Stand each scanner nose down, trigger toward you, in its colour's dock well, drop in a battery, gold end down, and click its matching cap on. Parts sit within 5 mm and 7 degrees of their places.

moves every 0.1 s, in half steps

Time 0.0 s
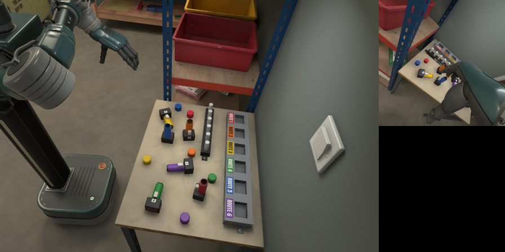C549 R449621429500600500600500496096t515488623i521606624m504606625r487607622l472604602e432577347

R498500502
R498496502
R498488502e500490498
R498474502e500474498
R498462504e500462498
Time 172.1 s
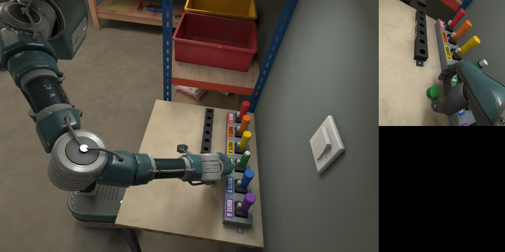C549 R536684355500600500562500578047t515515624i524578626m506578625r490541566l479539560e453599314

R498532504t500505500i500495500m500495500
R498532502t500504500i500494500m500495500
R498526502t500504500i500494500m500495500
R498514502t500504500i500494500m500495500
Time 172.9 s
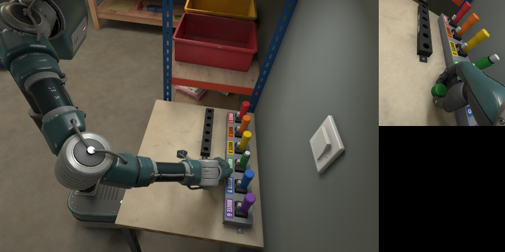C549 R536690355500600500562499578027t515524625i524565626m506566625r490541566l479539560e454604317

Rt500500499i500499500m500495500
R498494502t501508498i499496498m500498499l500500499
R498482502t501516496i498493497m500496497r500500497l501500497
R502464504500502500500t502519495i499492497m500495497
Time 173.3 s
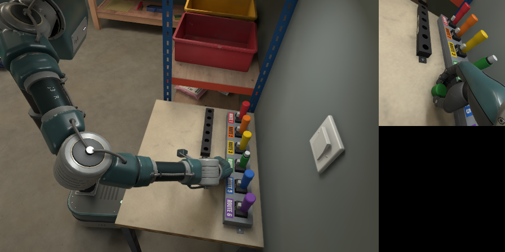C549 R537688355500600500562500578024t515525624i524564625m506565625r490541564l479539558e454603316

R510438506500506500500t501514497i499493498m500495498
R518416510498510500500r500500497l501500497e504454484
R530400512498514500500e512448488
R542396516500516500500t502513497r499500497e522452498
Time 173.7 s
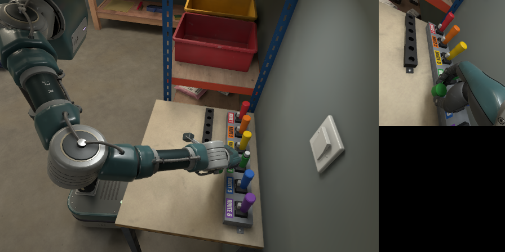C549 R542671357500600500568500573024t514525624i524564625m506565625r491540561l480539555e454594313

R556400520500518500500r499500497l500500498
R566410526500516500500
R574434529500516500500
R574458529500514500500r500501498l500501498
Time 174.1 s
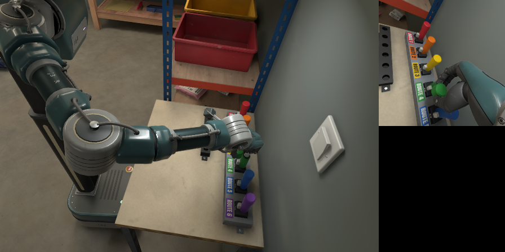C549 R556655362500600500577500564024t515525624i524564625m506565625r490540559l479539553e462588317

R562488524500512500500t502514497i499492498m500494498
R544504518500510500500
R522508510t502515497i498491498m500493498r500501499l500501499
hold
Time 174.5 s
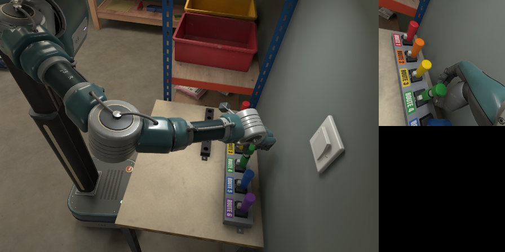C549 R564655364500600501580500560024t515525624i524564626m506565625r490541557l478541551e470589325

R496498502498500498500
R496498502t503515496r500501499l500501500
hold
R498500502
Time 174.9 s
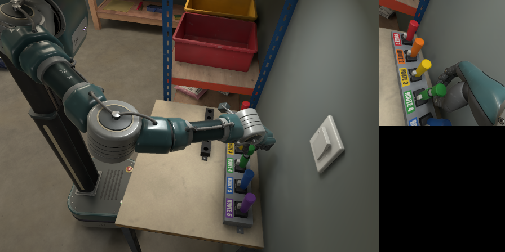C549 R564655364500600500580500560024t516525624i524564626m506565625r490542556l478542551e470589325

R496502504
R496506504502500500500
R496514504
R498520504502500498500
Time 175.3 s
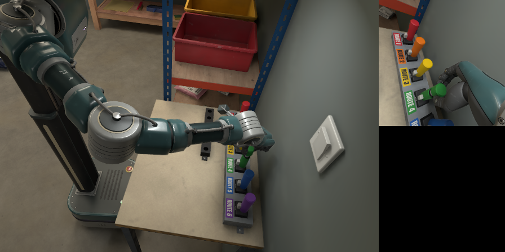C549 R564657364500600501580499560024t516525624i524564626m506565625r490542556l478542551e470590325

R498522504
R498520504e506508508
R496516504
R498508502
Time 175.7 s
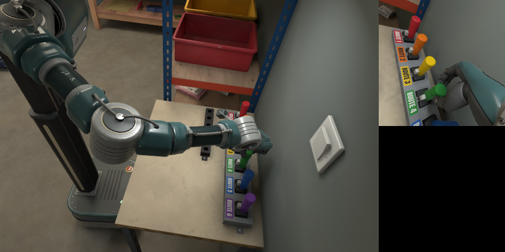C549 R564661365501600501580498560024t516525624i524564626m506565625r490542556l478542551e470591326

R496504502
hold
hold
hold
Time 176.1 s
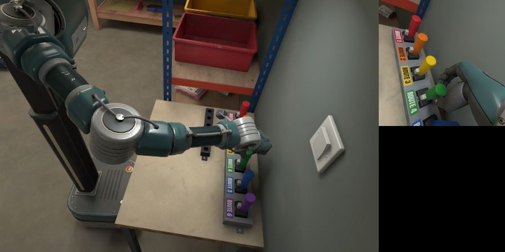C549 R564662365501600501580498560024t516525624i524564626m506565625r490542556l478542551e470592326

hold
Rt501515496r500501500
R496500502
hold
hold
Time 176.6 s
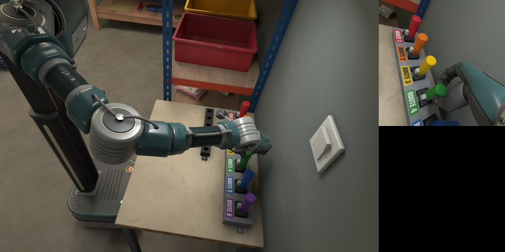C549 R564662365501600501580498560024t515525624i524564626m506565625r490543556l478542551e470592326

R496508502t502522493i498488496m499490496
R496516502t502526491i498486495m499488495
R496524502t503528490i498485494m499487494
R496532502t503531488i498484494m500486494
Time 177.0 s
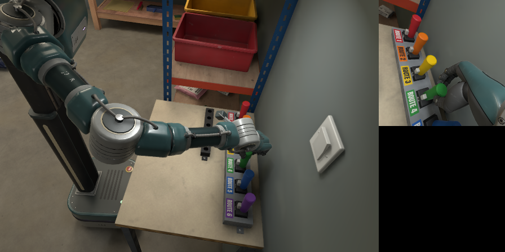C549 R564663365502600502580498560023t515526624i524563625m506564624r490543556l478542551e470593326

R496540502t504533488i497483494
R496548502
R494550502
R494550500
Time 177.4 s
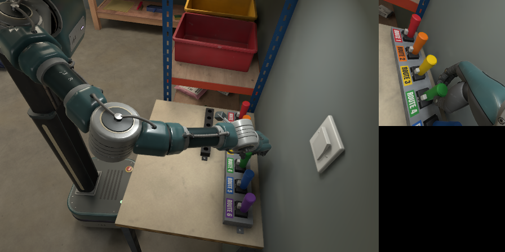C549 R564663365503600502580497559022t515525624i524562625m506563623r490543556l478542551e471594327

R496546500
R494538500
R494524500
R494508500
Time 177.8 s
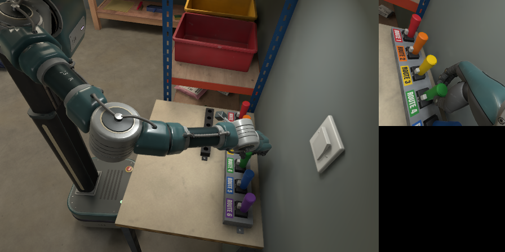C549 R564663365502600502580497560022t515525624i524563625m506563624r490543556l478542551e471594327

R496496502
R496488502
R496488502
Rt503529489i498484494m499487494
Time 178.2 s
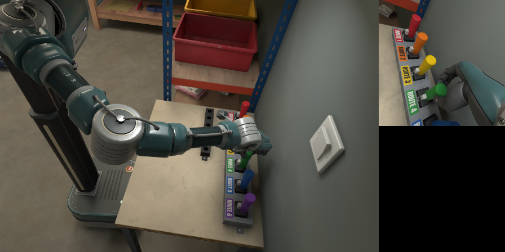C549 R564662365500600501580499560023t515526624i524564625m506564625r490543556l478542551e470592326

Rt503526491i498485495m499488495
Rt503528491
Rt504531489i497483494m500486494
Rt503526491i497486495m500488495
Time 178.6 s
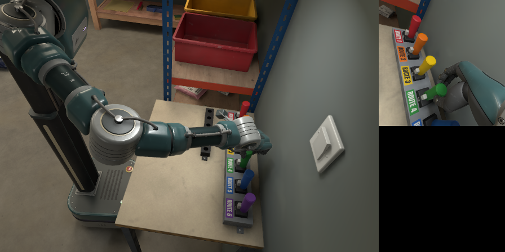C549 R564661365501600501580499560022t515526624i525564625m505564625r490543556l478542551e470592325

R498498504t501510497i499494498m500495498
R498500504t500499500i500501500m500501500
Rt500499500i500501500
Rt500499500i500502500m500502500
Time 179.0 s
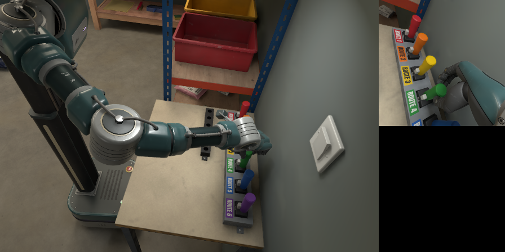C549 R564662365501600501580499560027t515524624i525565626m505566625r490543556l478542551e470592326

R496498502t500499500i500502500m500502500
Rt500496500i500506500m500505500r500499501l500500501
R496498502t500492500i500511500m500510500r500498503l501498503
R498496502t500489500i499514500m500514500l500499503
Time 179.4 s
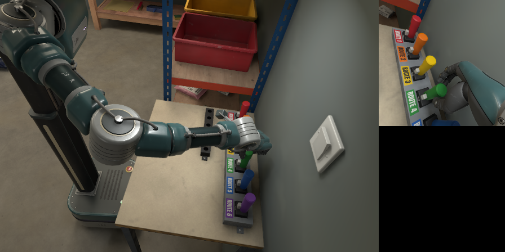C549 R564662365501600501580498560036t514520624i525571626m505571625r490542557l478541552e470592325

R496484502m501510500r500498506l501498505
R494468502500504500500r500499505l500500503e500480492
R486446500500512500500t501499500l500500503e490462478
R476428496500520500500r500500503l500500502
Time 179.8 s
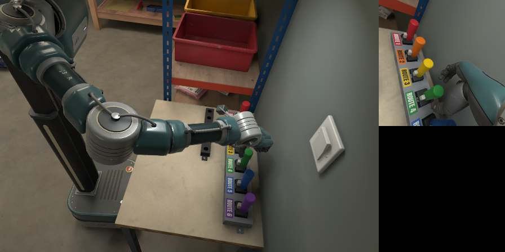C549 R563656365501600501582498557054t515512624i524581626m506581625r490540563l478540557e469588323

R456418492498528502500
R438424486498534502500r500500502
R418444481498538502500l501500501
R404466477500540500500
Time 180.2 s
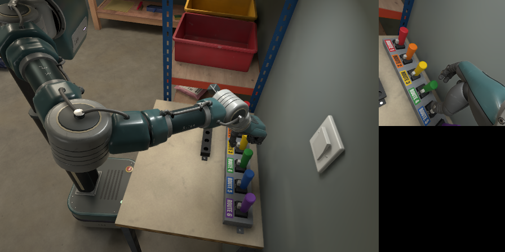C549 R552641361501600500593499537054t515512624i524581626m506581625r490540566l478540558e458578312

R404486477500538500500
R414496481500532502500l500499501
R436502488500522502500
R460502494500514502500
